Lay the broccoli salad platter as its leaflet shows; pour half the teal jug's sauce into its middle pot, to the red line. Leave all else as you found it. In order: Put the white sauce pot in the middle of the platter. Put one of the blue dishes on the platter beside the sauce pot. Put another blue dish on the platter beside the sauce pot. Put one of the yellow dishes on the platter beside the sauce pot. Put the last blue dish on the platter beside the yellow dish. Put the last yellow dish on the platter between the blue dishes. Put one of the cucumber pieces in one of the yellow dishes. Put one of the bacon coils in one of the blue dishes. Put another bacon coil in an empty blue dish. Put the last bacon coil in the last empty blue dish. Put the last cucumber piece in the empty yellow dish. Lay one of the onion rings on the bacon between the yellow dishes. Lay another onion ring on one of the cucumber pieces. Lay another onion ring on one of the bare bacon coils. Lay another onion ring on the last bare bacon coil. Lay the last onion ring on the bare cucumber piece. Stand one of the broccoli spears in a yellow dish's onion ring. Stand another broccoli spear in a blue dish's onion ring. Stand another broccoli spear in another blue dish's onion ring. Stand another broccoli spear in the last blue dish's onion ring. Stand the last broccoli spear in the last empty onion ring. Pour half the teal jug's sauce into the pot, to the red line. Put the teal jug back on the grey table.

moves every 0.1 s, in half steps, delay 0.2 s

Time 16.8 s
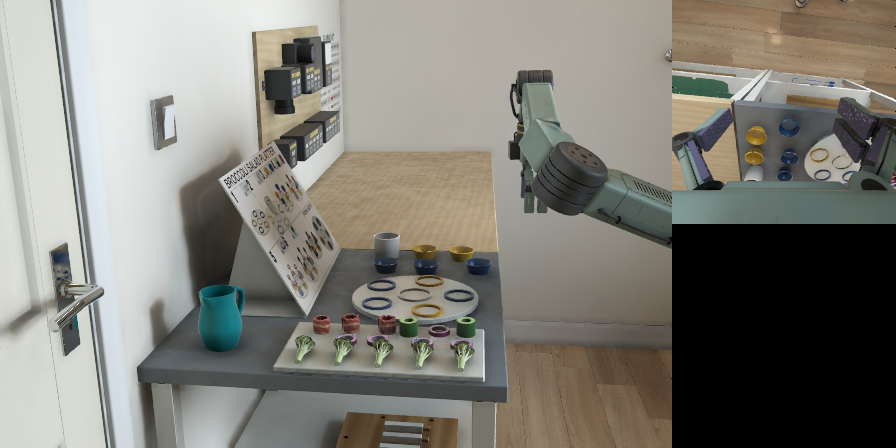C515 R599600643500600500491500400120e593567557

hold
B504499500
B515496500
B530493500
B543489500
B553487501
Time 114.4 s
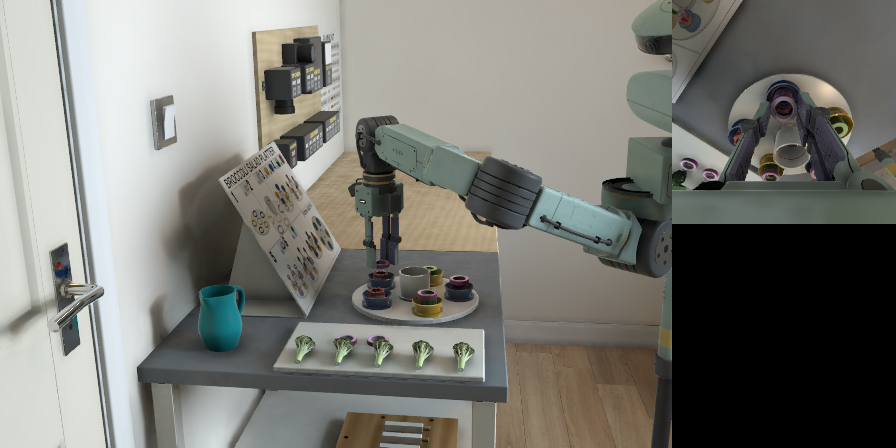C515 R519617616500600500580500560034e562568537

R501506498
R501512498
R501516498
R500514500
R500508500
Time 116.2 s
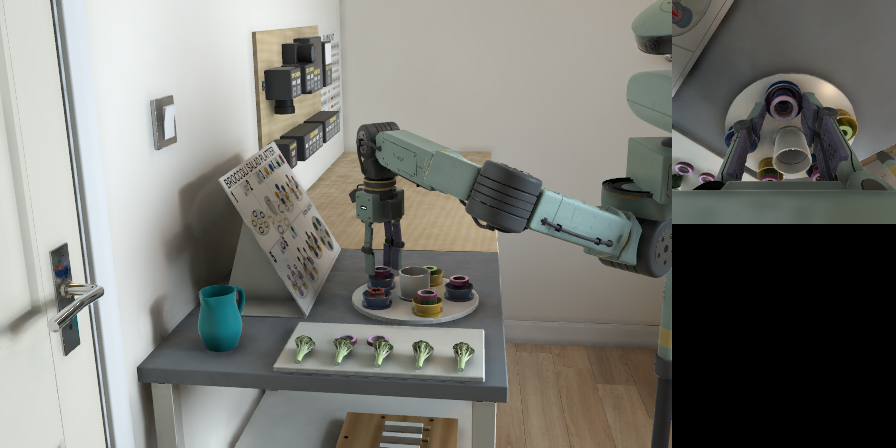C515 R519617615500600500579500561046e562568536

R492470407500494500500
R490486389500492500500
R489498383500492500500
R488500381498494500500
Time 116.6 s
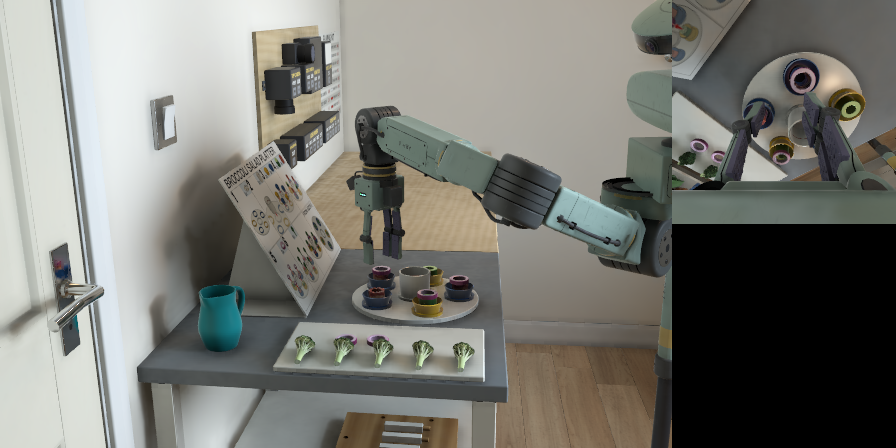C515 R518611597500600501576500565049e571567525

R489500383498494500500
R489504383500492498500
R488510381500492498500
R490520387498492500500
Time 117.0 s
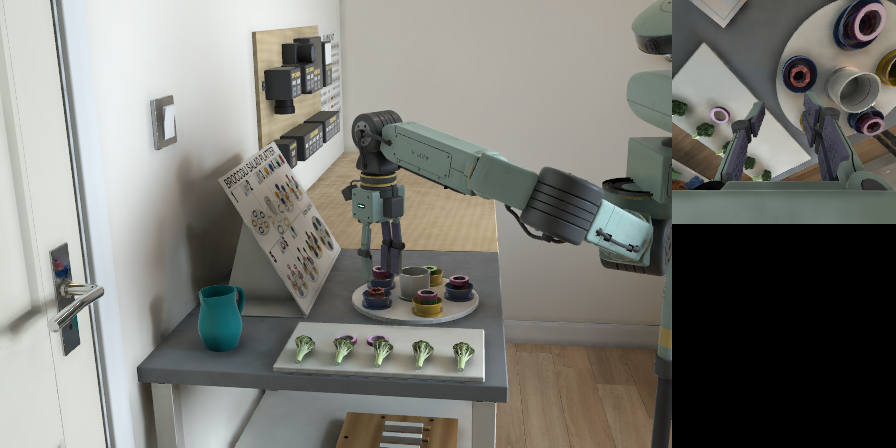C515 R515611571500600501573500569049e583570513

R492540405498492500500
R494554432498494500500
R494554458498496500500
R498540484500496500500
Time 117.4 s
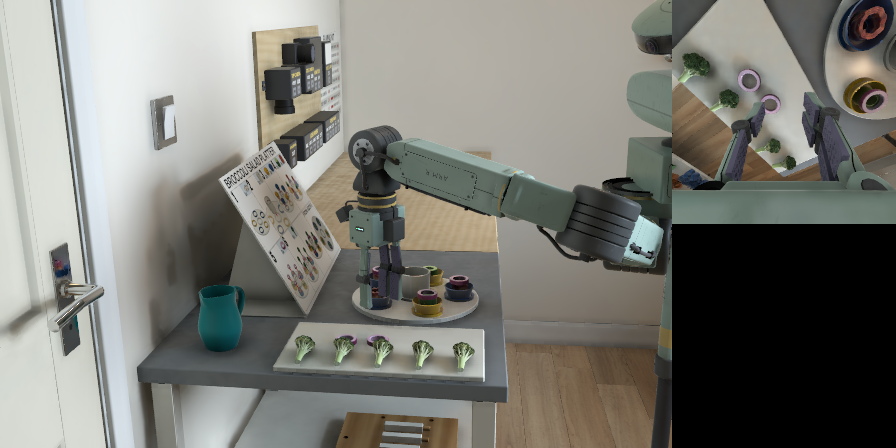C515 R514619550500600500569500572049e591576506

R500522498
hold
hold
R500498500
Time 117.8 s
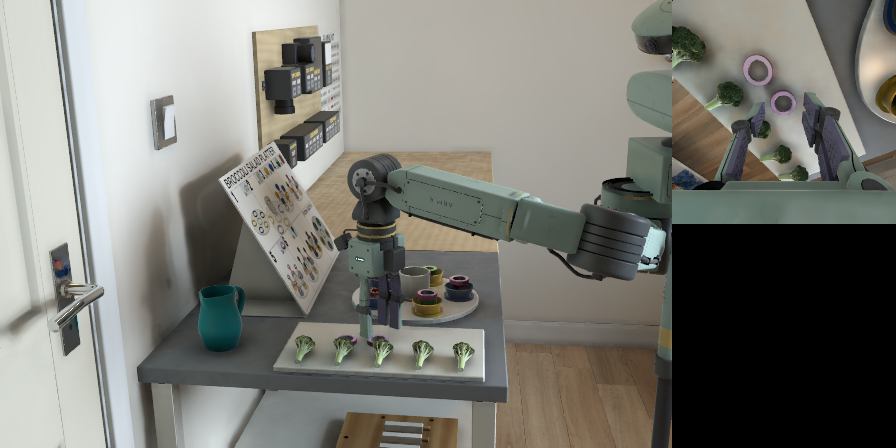C515 R514624548500600501568500574049e591579505

hold
hold
R500508500
R500518500
R500522498
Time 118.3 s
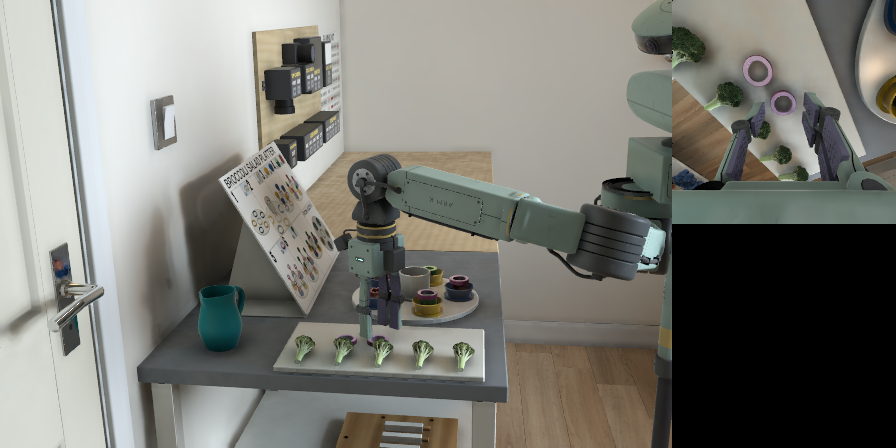C515 R514625548500600500568500574049e591579504

R498518499
R500510500
R500504500
hold
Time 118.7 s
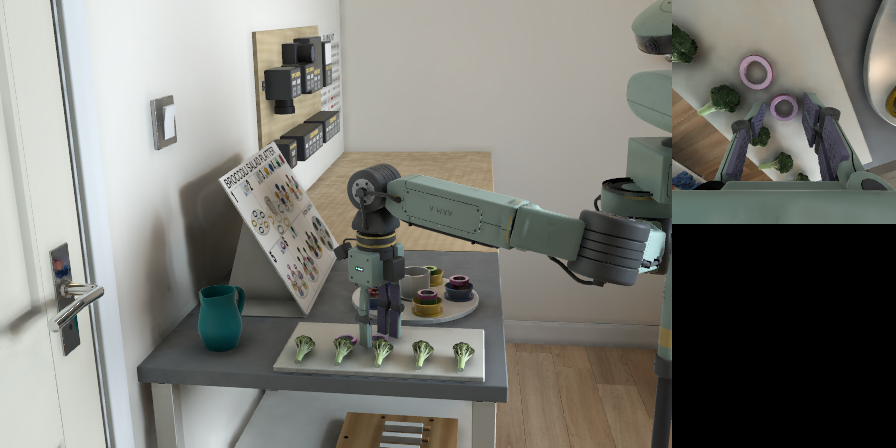C515 R513628548500600500568500574049e591581504

R500500500500500500482
hold
hold
hold
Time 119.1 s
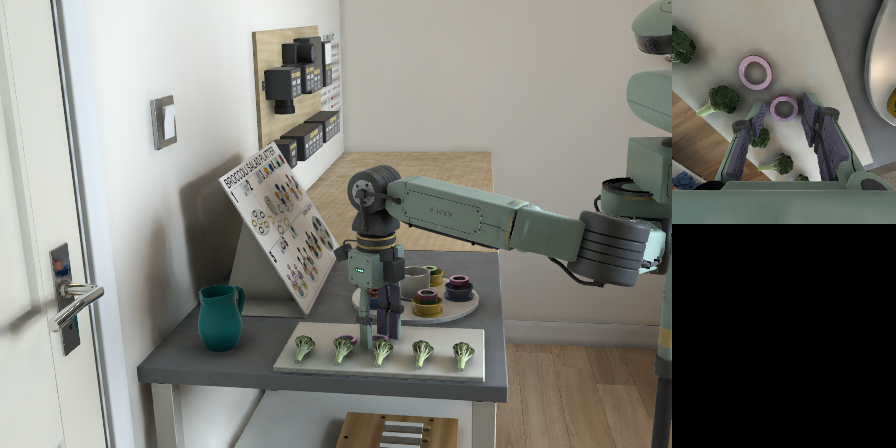C515 R513628548500600500568500574041e591581504

hold
hold
hold
R500500500500500500496
hold
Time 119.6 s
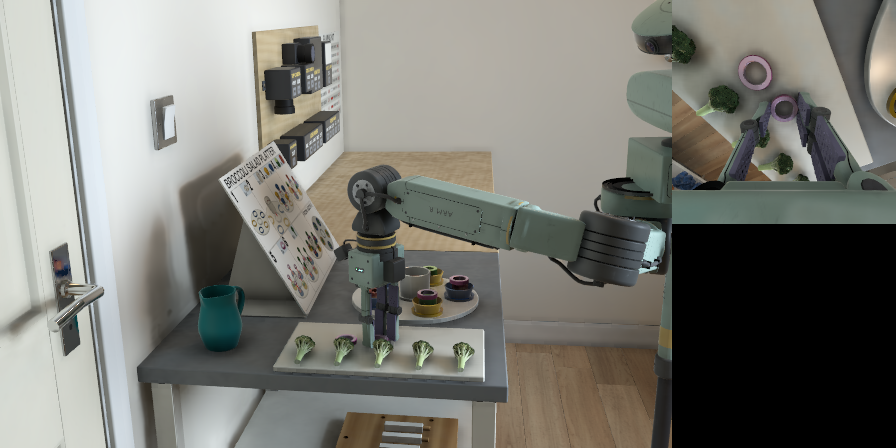C515 R513628548500600500568500574034e592581504

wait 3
R500484500
R501466504
R501446522
R502434545
R505444575
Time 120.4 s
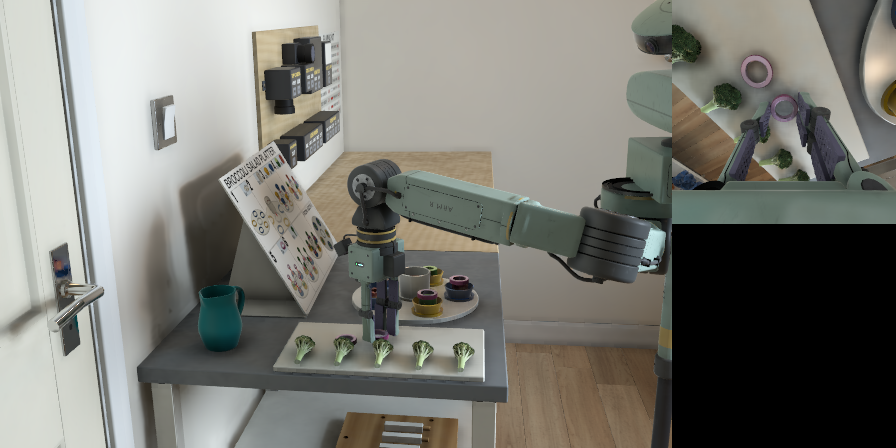C515 R514623549500600500568500574034e591577505

R506462601
R507482616
R507494617
R507506605500500500500
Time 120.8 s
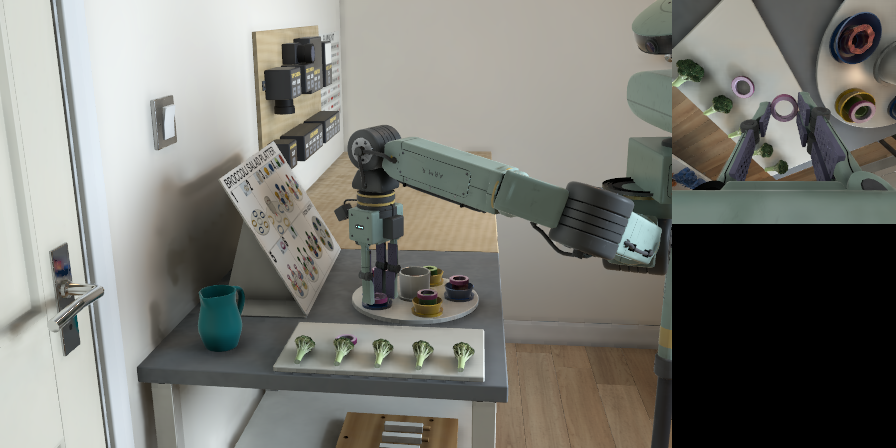C515 R514613567500600500568500574034e583570514

R505514591
R503522565
R502526533
R500518510
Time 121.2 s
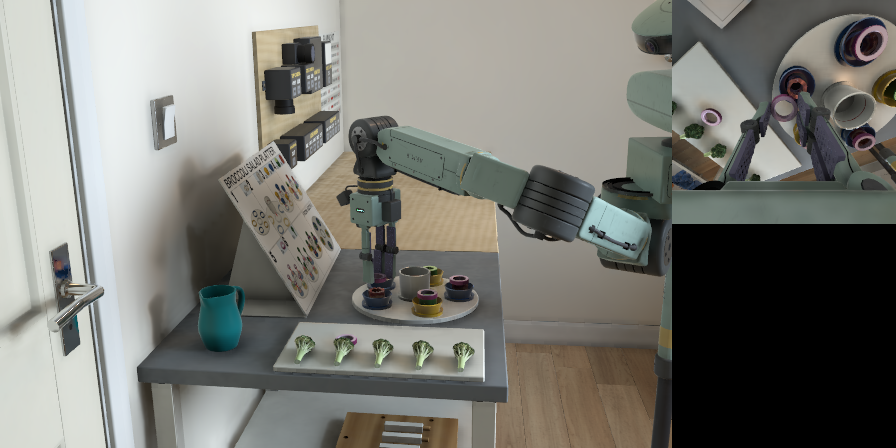C515 R516615589500600499568501574034e574568522

hold
hold
hold
R500504500
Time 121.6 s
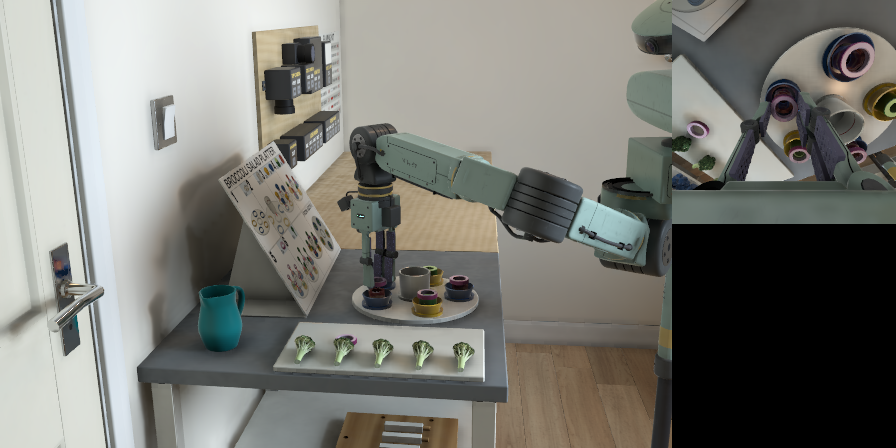C515 R516617591500600500568500574034e573569522

R502510500
R501514498
R500514498
hold
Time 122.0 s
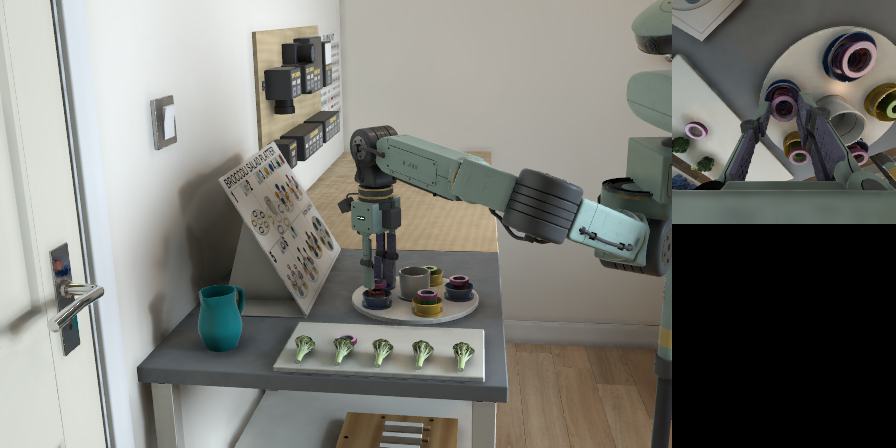C515 R516619591500600500568500574034e573570522

hold
hold
R500500500500500500512
hold
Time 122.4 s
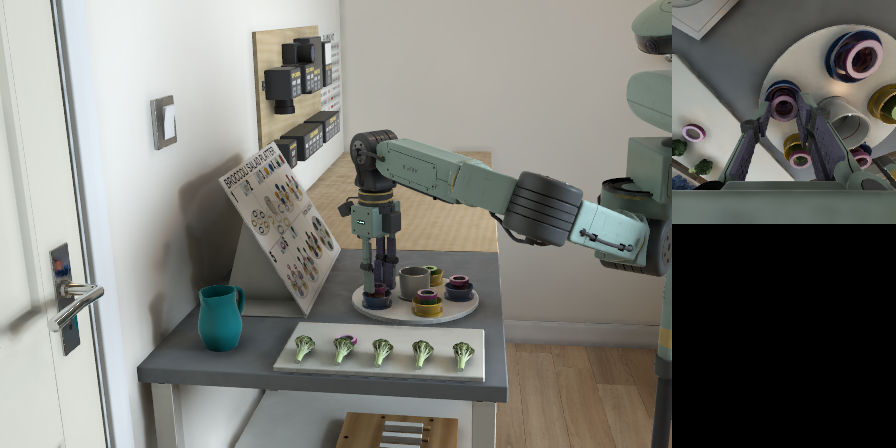C515 R516620591500600500568500574034e573571522

hold
hold
hold
hold
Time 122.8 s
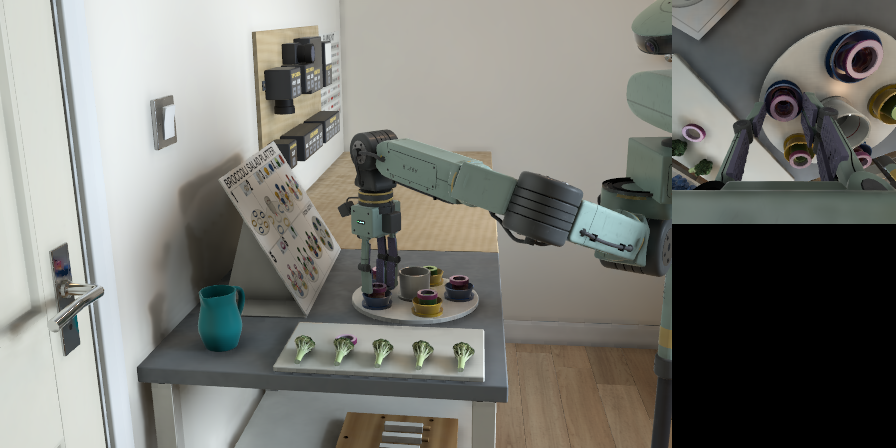C515 R516620591500600500568500574046e573571522

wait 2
R500484498
R498470492500502500500
R488466466500506500500
R476472434500508500500
R466482407500510500500
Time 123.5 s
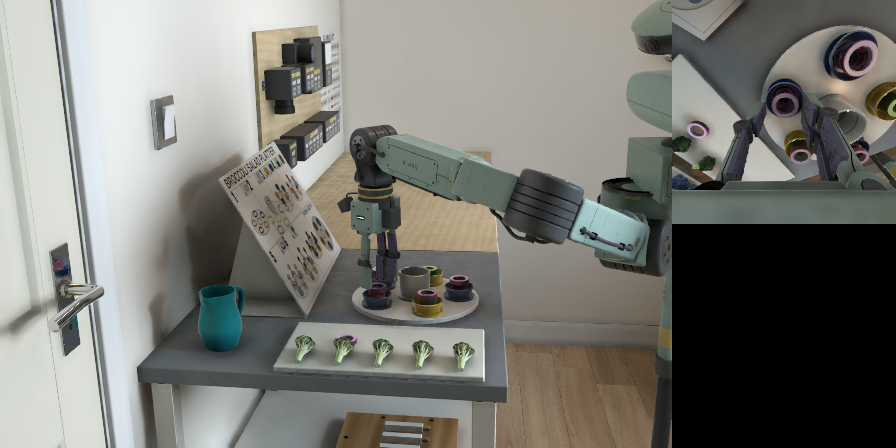C515 R515615588500600500569500572046e574569521

R462494394500510500500
R462504392500510500500
R460514394500512500500
R466530407498512500500
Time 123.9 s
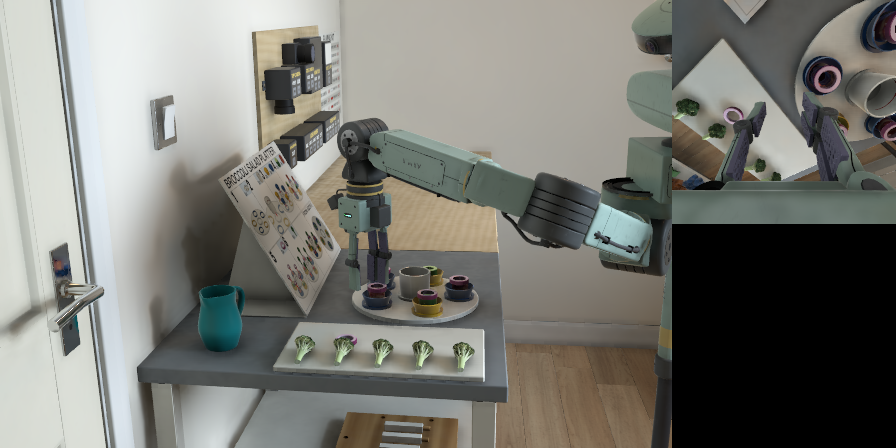C515 R508613569500600500574500568046e579572515

R475546428498510500500
R485546456498506500500
R494536483498504500500
R499522496
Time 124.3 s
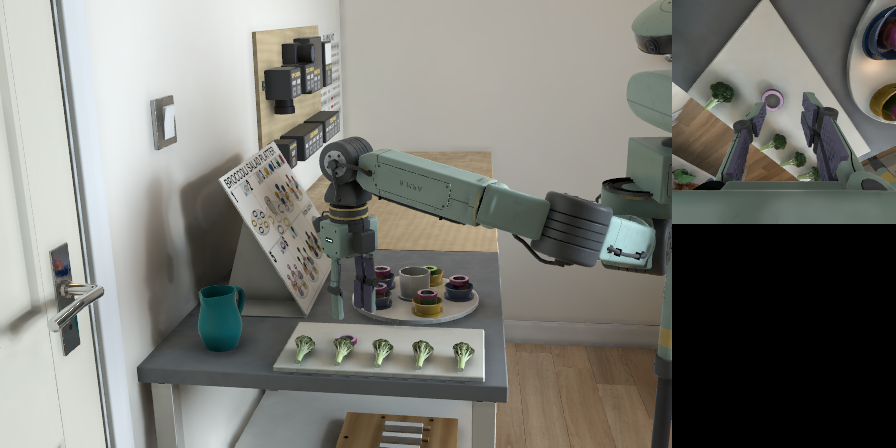C515 R502620551500600501579499561046e581578511

hold
hold
hold
R494508501
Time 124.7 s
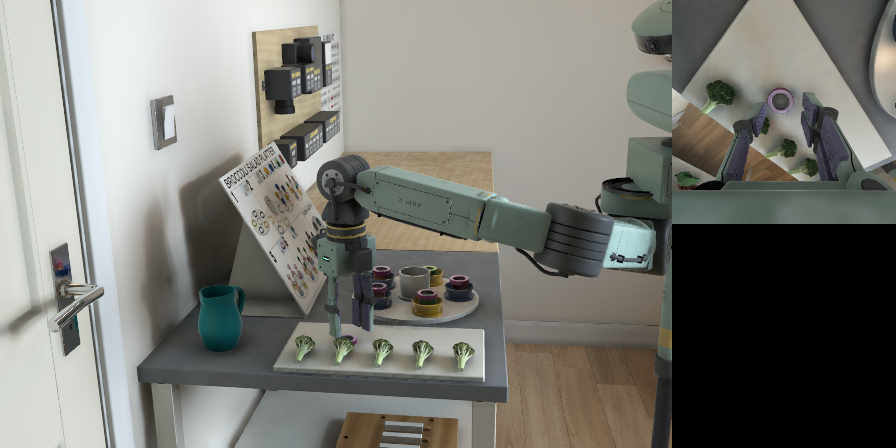C515 R502624549500600500580500561046e581579511

R492516500
R492520500
R496518501
R499510502
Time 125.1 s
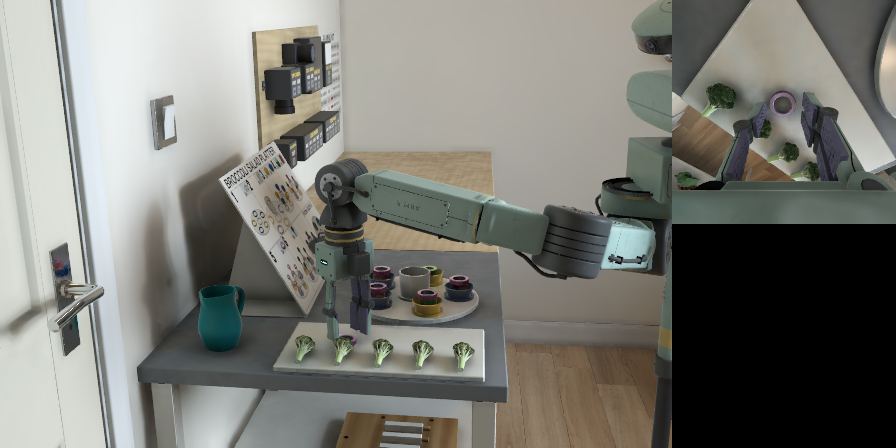C515 R500627549500600500580500561046e580581511

hold
R500500500
R500500500500500500485
hold
hold
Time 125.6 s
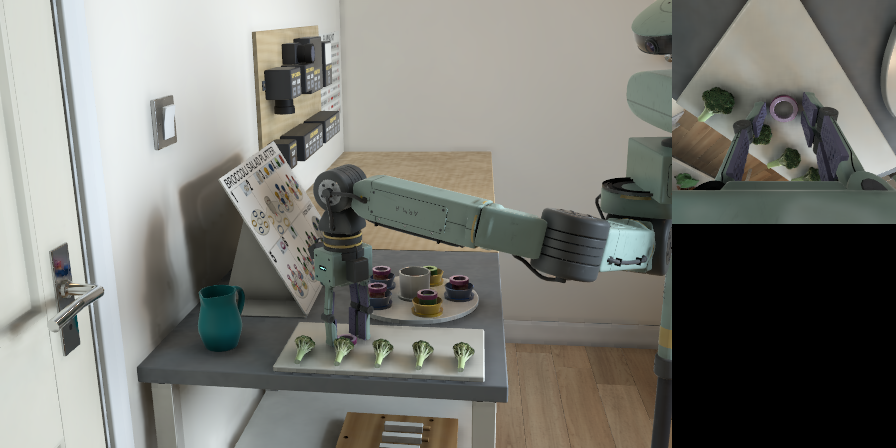C515 R500628550500600500580500561046e580581511

hold
hold
hold
R500500500500500500496
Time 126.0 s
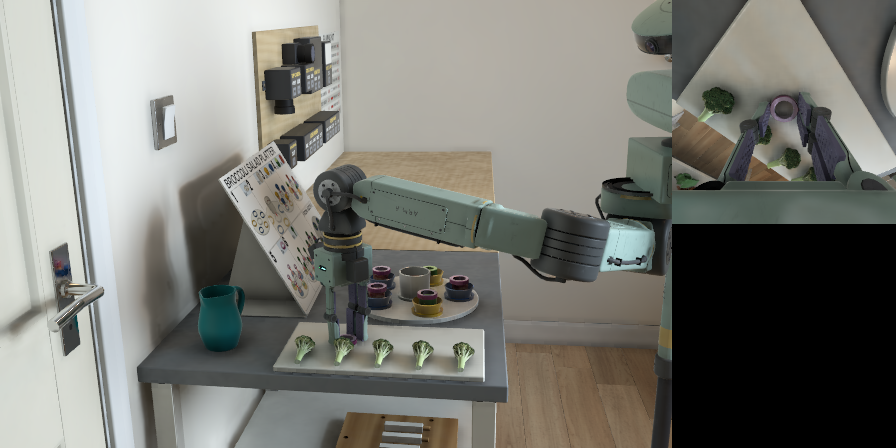C515 R500628550500600500580500561034e580581511

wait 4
R500484500
R503464503
R512442518
R523428538
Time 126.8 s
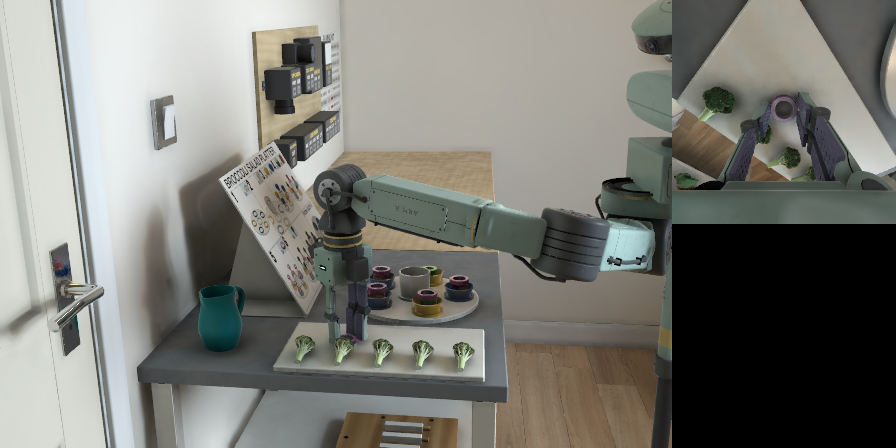C515 R500624550500600500580500561034e580579511

R540434564
R556452587
R562472598502500500500
R566486604
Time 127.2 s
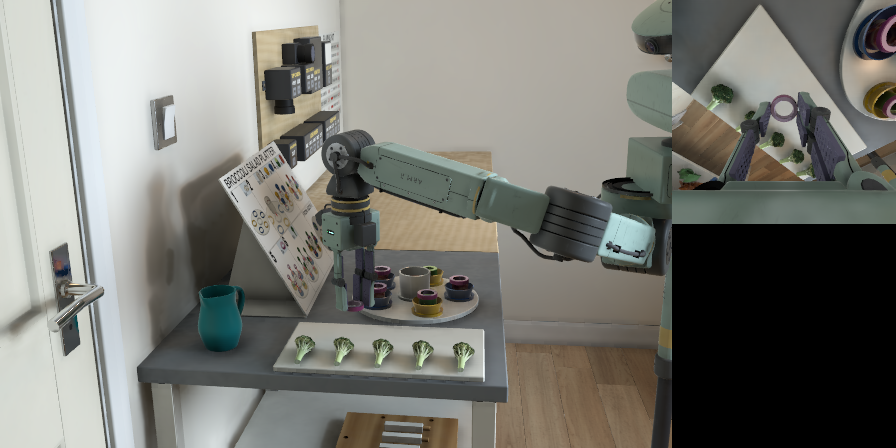C515 R508611563500600499580501561034e581572514

R565496602
R568500603
R566500604
R566502604
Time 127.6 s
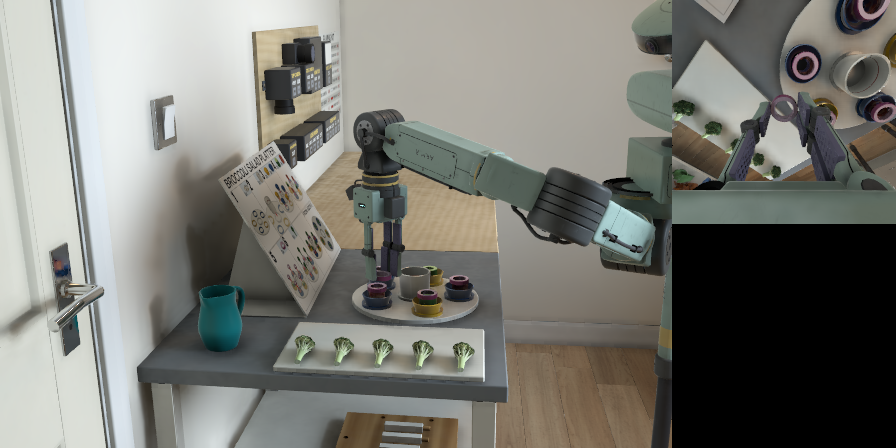C515 R520609582499600500580501561034e580567518

R565502602e468486540
R565504602e451510545
R560514595e448516547
R550526579
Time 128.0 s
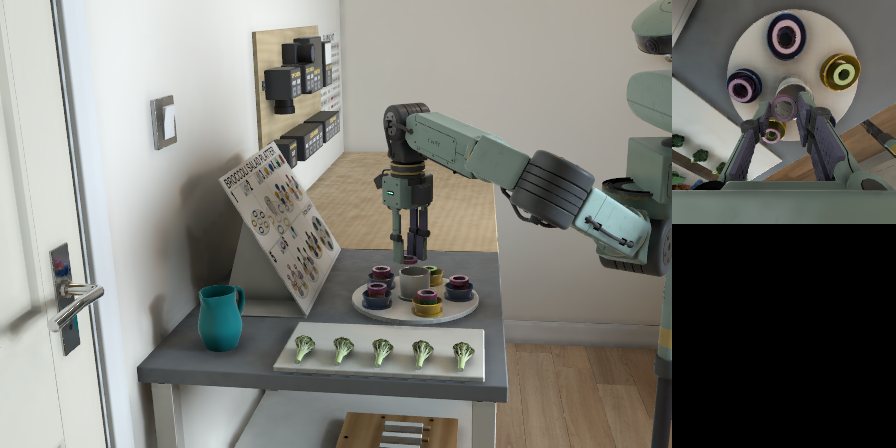C515 R534610605499600500580501561034e572564526

R533534552
R516534525
R504522509
hold
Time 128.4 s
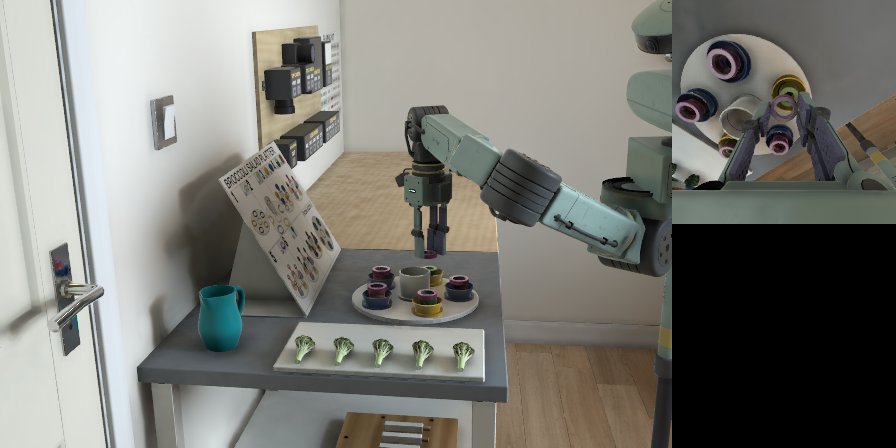C515 R544615619500600500580500561034e566566532

R500500500
hold
hold
R498506500
R498512500
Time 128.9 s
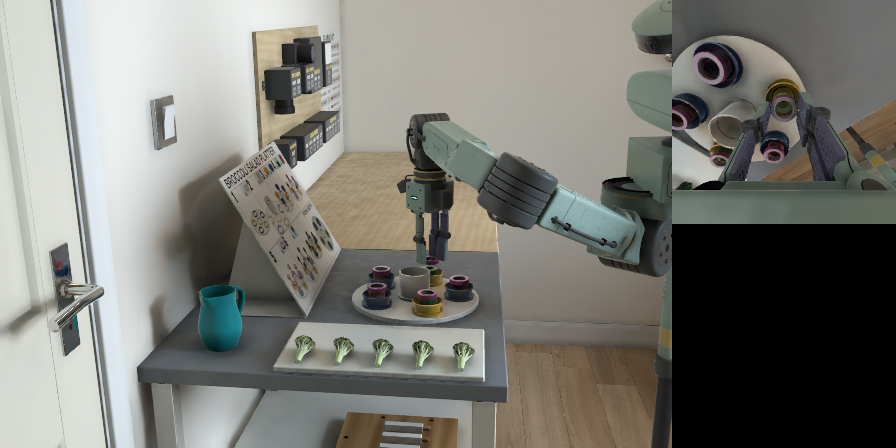C515 R544617620500600500580500561034e566566532

R500516500
R500514498
hold
R500502500
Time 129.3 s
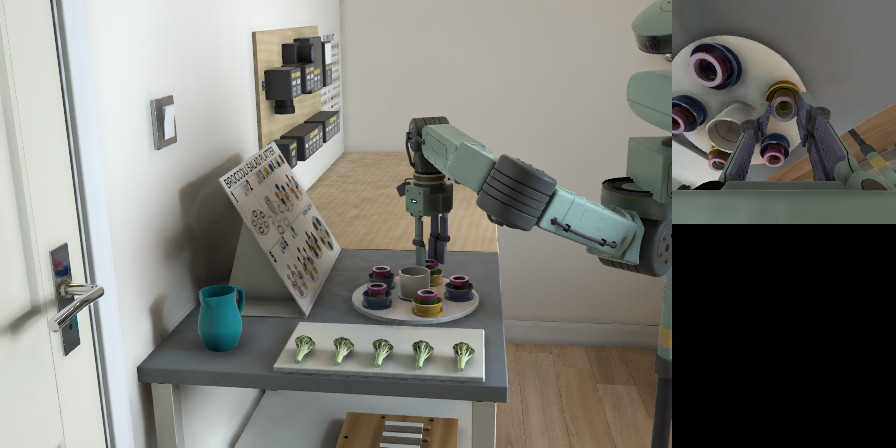C515 R544620620500600500580500561034e566567532

hold
hold
R500500500500500500512
hold
hold
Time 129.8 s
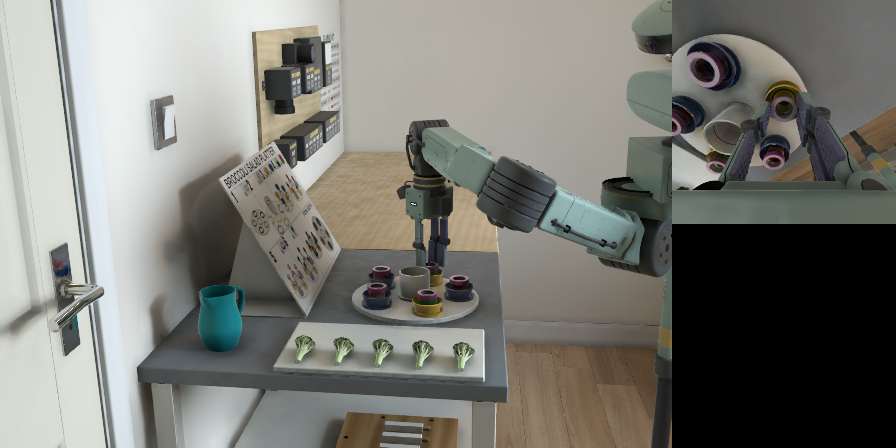C515 R544620620500600500580500561034e566567532

hold
hold
hold
R500482498500502500500
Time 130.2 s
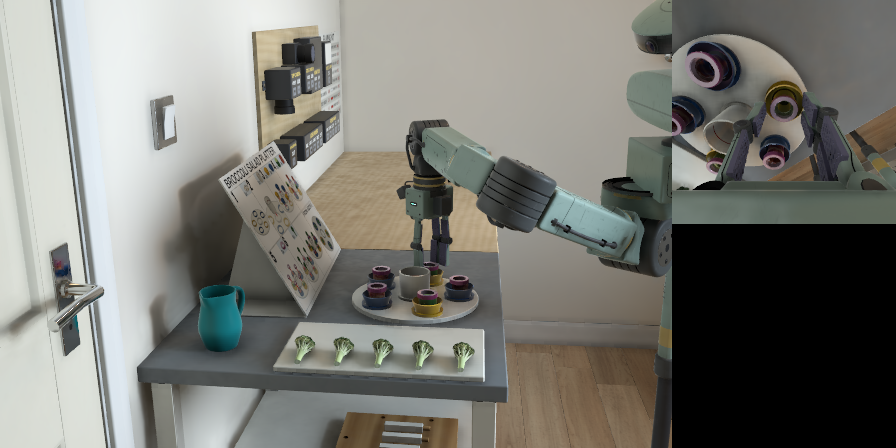C515 R544620620500600500580500561046e566567532

R496466493498506499500
R485458464495516497500
R472458435493526496500
R460472409493530496500
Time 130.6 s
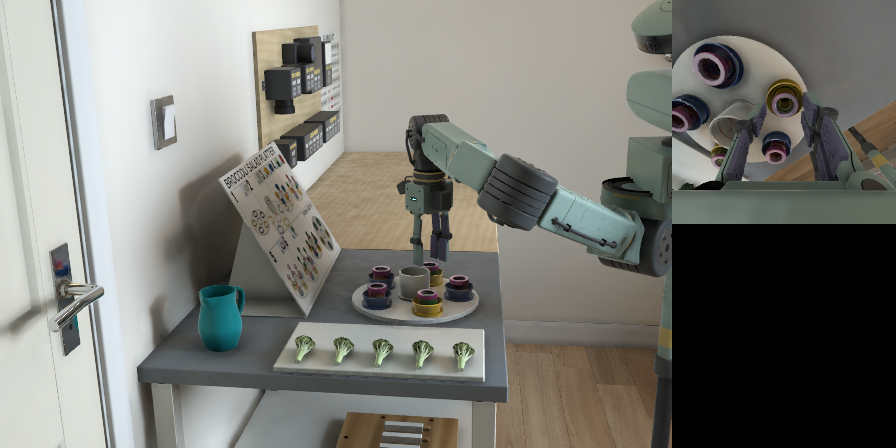C515 R542614616501600499583500556046e567566531

R456488391491532496500
R460498382491530496500
R467500380491528498500e552502449
R475502376489528498500e562494448
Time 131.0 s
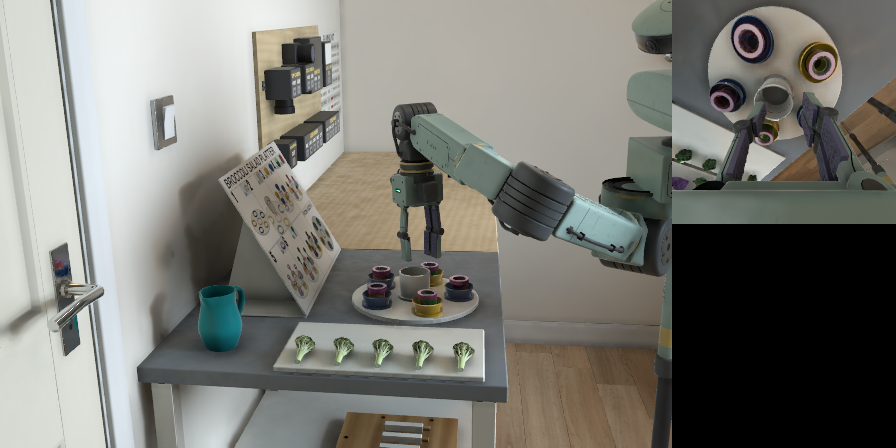C515 R534610594503600493593500536046e573571521

R481500377489530498500e566486456
R487500376489532498500e570486457
R493500376487532499500e566498458
R499502375488532501500e570502459
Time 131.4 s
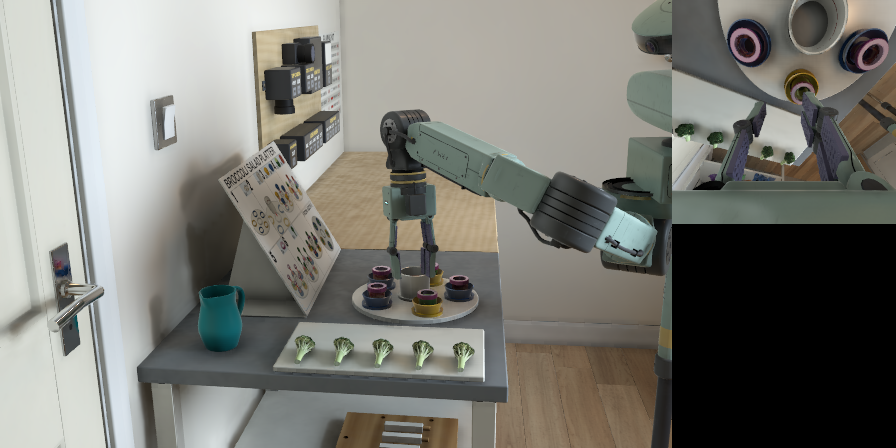C515 R530610571503599487599500517046e588569511

R502506378490532500500e578492465
R502518388488532501500e570504467
R501532407488530503500e555520471
R500540440492524502500e536526477
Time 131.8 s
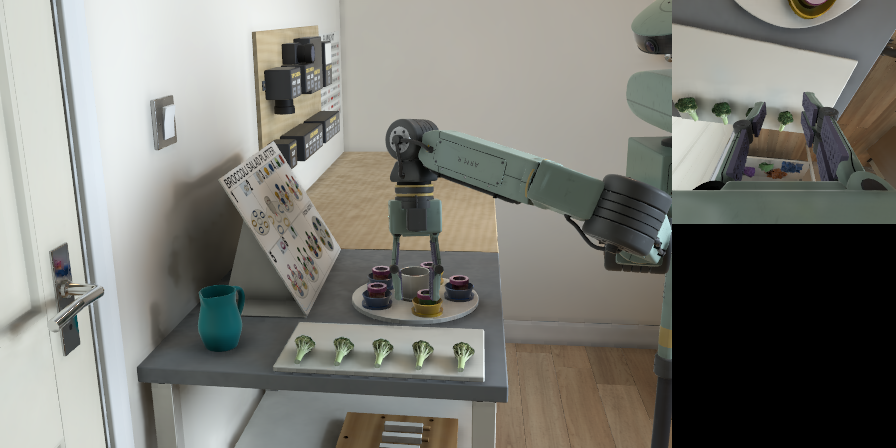C515 R530612542498598478599500490046e603570503

R500534475494514501500
R501520494496506501500
R500508498
hold
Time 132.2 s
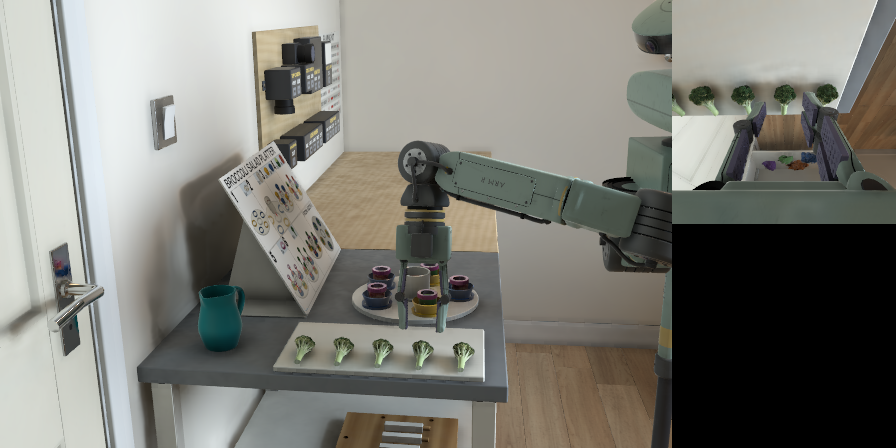C515 R531619533494597475598500478046e608574499

hold
R501516504500502500500
R503532505500504500500
R503540503
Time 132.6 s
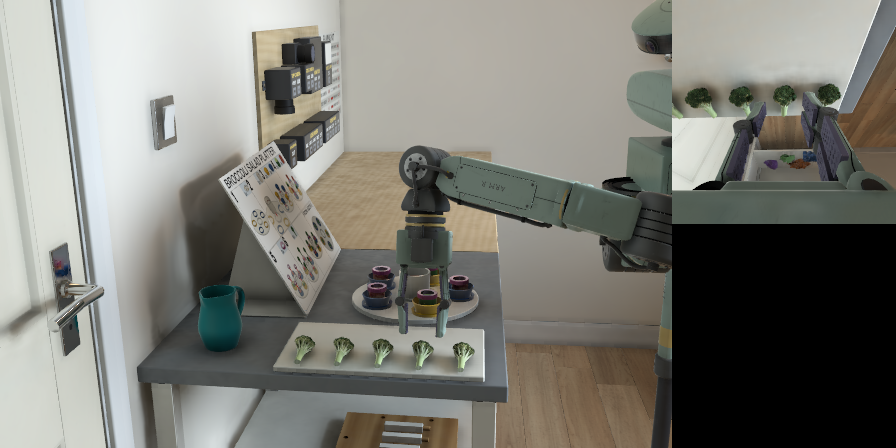C515 R530620534494597475597500477046e608574499

R500536502
R500520500
hold
R500500500
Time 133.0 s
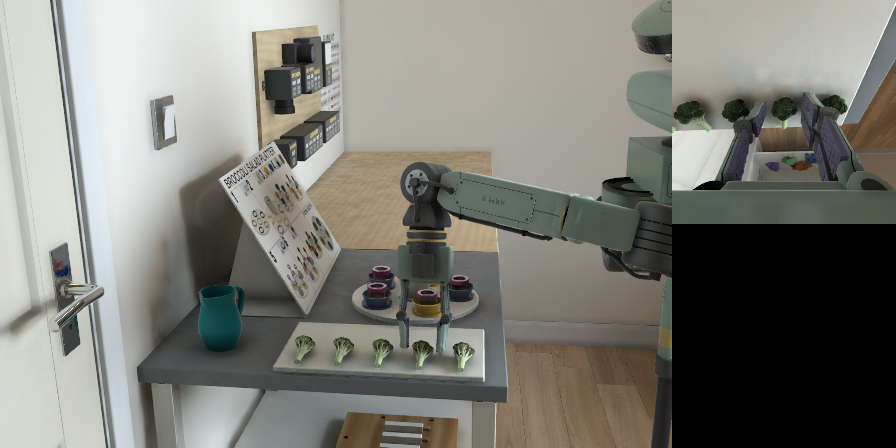C515 R531627534494597475597500476046e608578498

R500500500500500500479
hold
hold
R500500500
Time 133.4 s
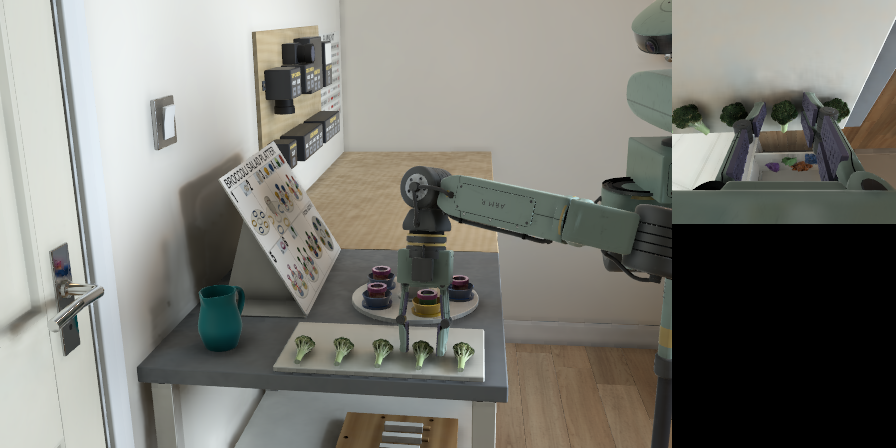C515 R531627534494597475597500476043e608578498

hold
hold
hold
R500500500500500500490
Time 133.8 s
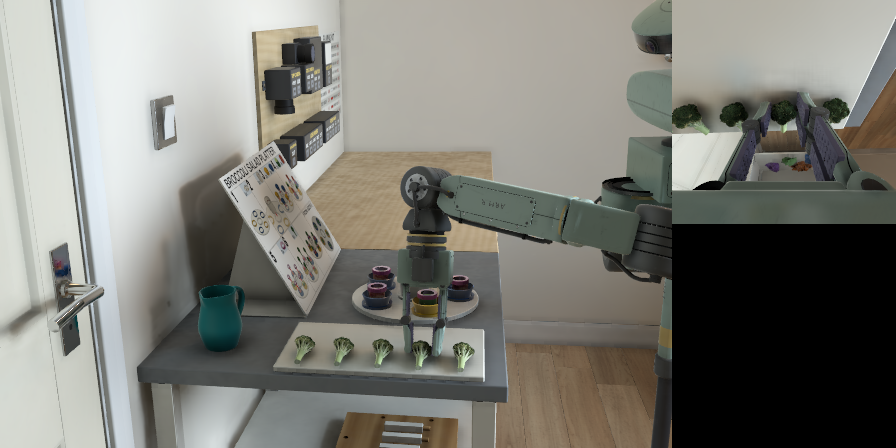C515 R531627534494597475597500476031e608578498

hold
hold
hold
hold
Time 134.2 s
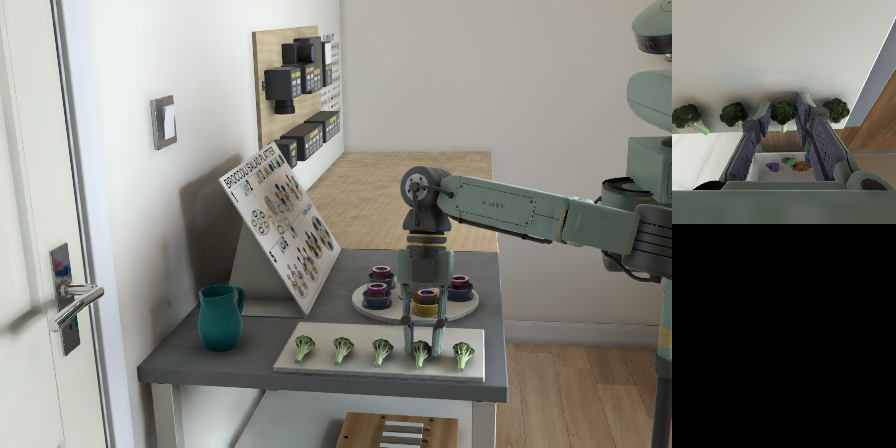C515 R531627534494597475597500476031e608578498

R500482500504498499500
R501460504510496498500
R505434519523492494500e502470510
R507418539537486491500e505460513
R511418565549480490500e500478508
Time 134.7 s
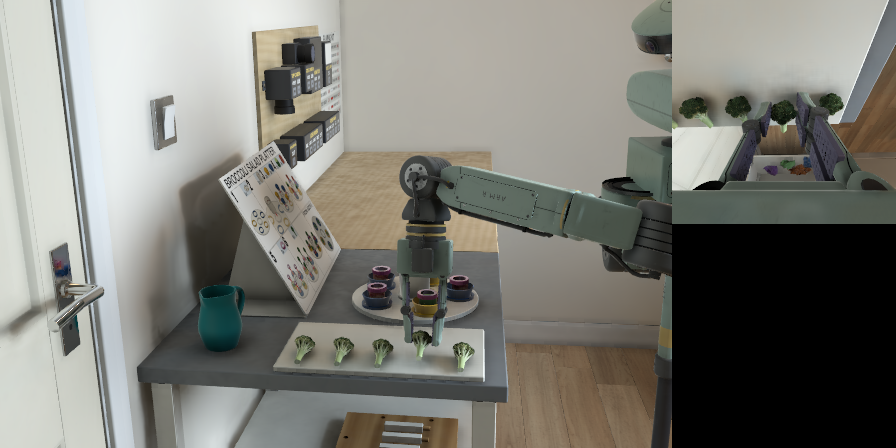C515 R531617537497599487598500481031e609575499

R515438587553478491500e494506499
R519458605554480493500
R521472616554480495500
R521484624553480498500
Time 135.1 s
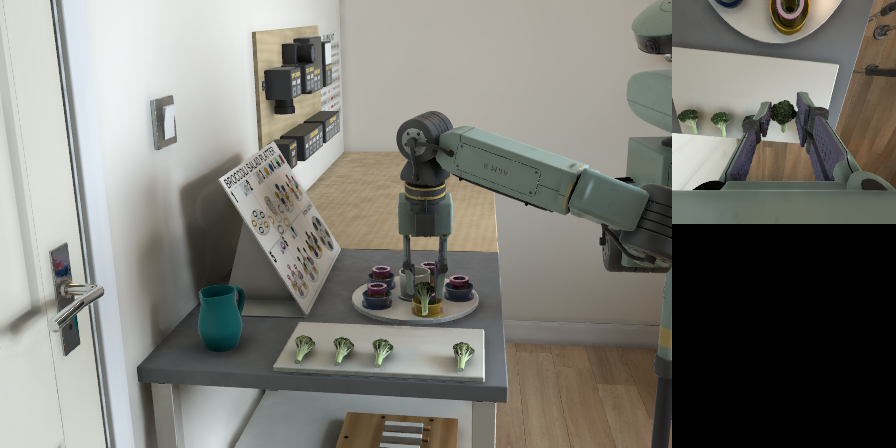C515 R534605553501598520600500494031e608573499

R523494630553480500500
R524498634552480502500e506554484
R524498634550480504500e509552486
R523496630548482505500
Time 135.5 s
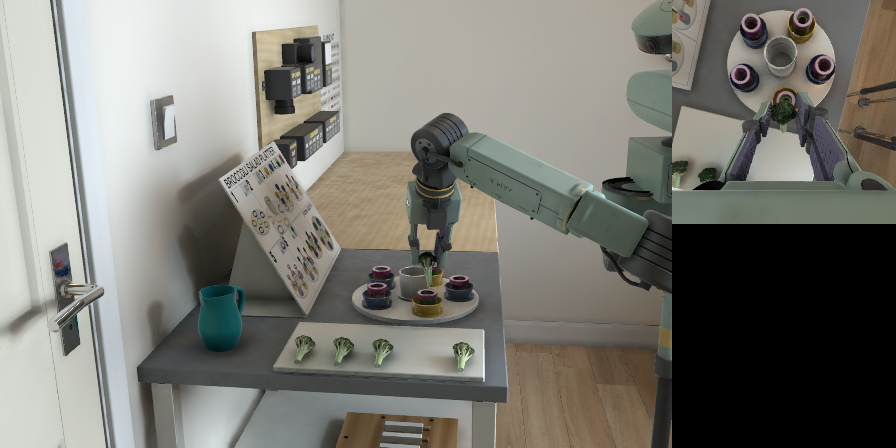C515 R538603581495584554600500509031e609583496

R522498628549482507500
R519504615547482509500
R519510598545482510500
R513518565535488508500
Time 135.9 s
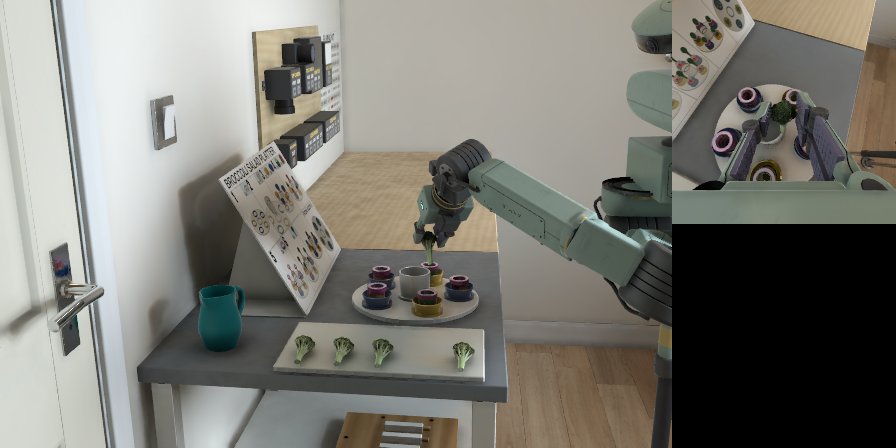C515 R543603610480558579597500524031e608594495

R509524537522492505500
R504518518511496502500
hold
hold
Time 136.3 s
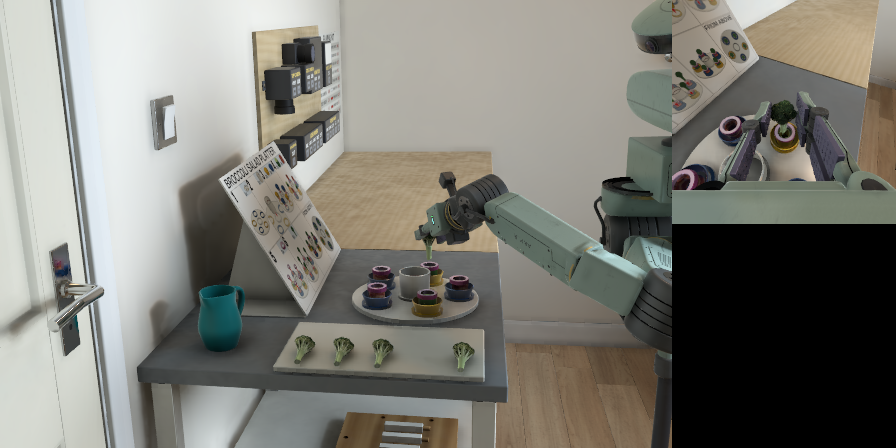C515 R544607617474546585596499530031e610601494

hold
R500512500
R502524500
R502530500
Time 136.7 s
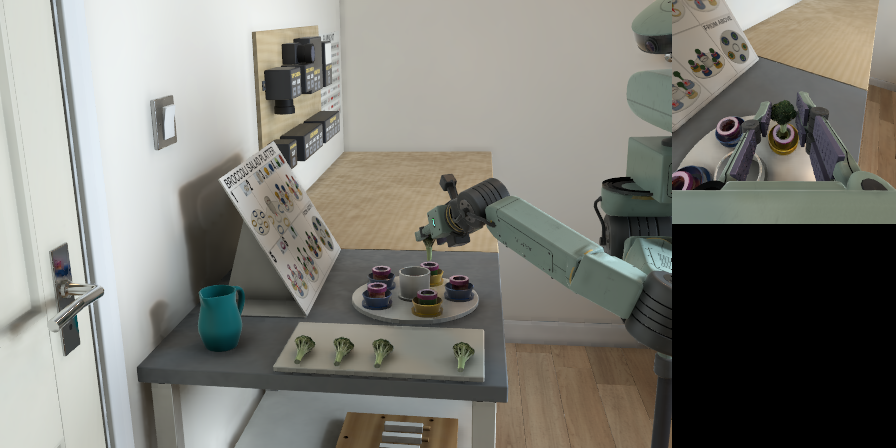C515 R544608618474546585596499529031e610602494

R500530500
R500530500
R500526500
R500514500
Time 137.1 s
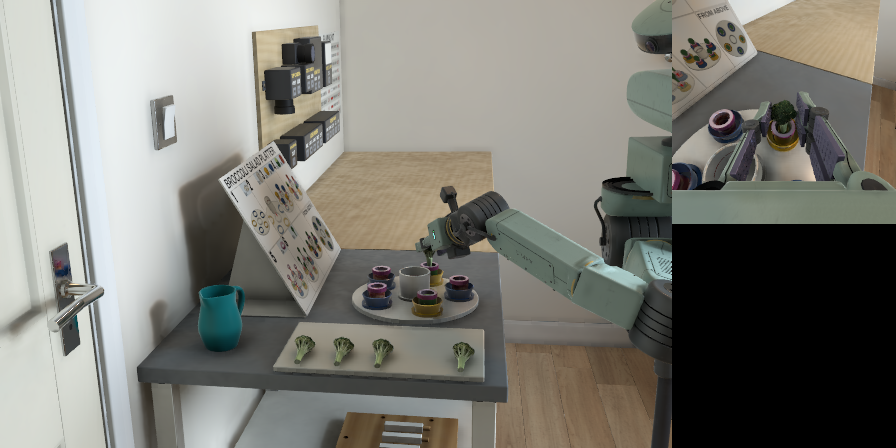C515 R544615618474546585596499529031e612605493

R500504500
hold
hold
R500500500500500502514
hold
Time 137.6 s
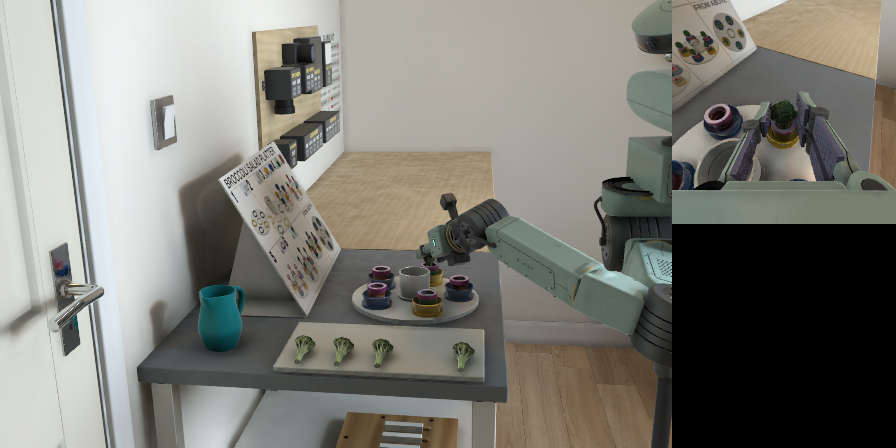C515 R544616618474546585596499530031e612606493

R500500500500500500500
hold
hold
hold
